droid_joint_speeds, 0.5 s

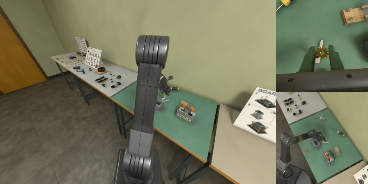R joints 14 32 100 -51 31 -96, 561 -256 109, 31 -49 -82, -84 -55 1, 26. Torso joints 443. Base. Camera -82 0 618, 79 1 -61, 1 -100 0

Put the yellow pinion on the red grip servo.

[-0.32, -0.15, 0.45, -0.43, -0.06, 0.70, 1.00, 0.000, 0.000, 0.000, 0.000]
